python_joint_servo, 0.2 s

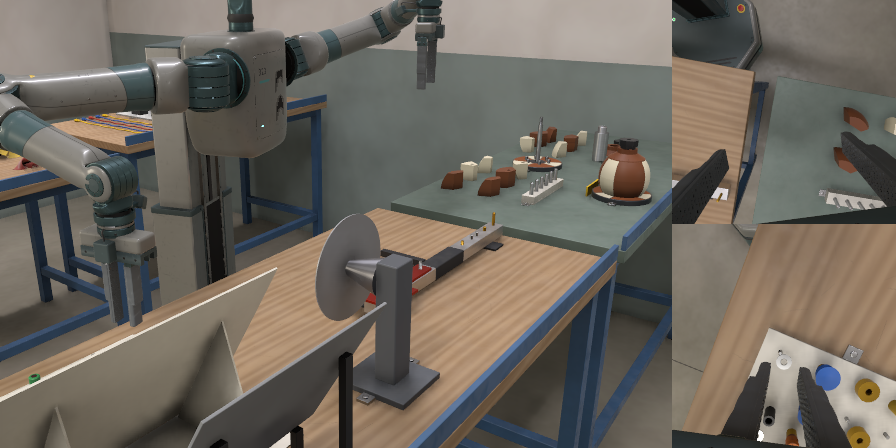R joints 88 133 -108 123 -100 73 -95, 110 -657 72, -1 0 -100, 100 -7 -1, 31. L joints 111 68 -82 120 -68 109 -123, 447 375 370, 0 0 -100, 0 100 0, 128. Torso joints 769. Base. Camera 830 -1605 648, -30 89 -33, 95 31 -1
right.servo_j([1.535, 2.326, -1.881, 2.145, -1.741, 1.280, -1.662])
right.gripper.move(0.031)
left.servo_j([1.939, 1.179, -1.433, 2.099, -1.191, 1.903, -2.146])
left.gripper.move(0.128)
torso.move(0.769)
base.move(0.000, 0.000, 0.000)

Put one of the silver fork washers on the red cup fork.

right.servo_j([1.540, 2.320, -1.898, 2.136, -1.748, 1.270, -1.662])
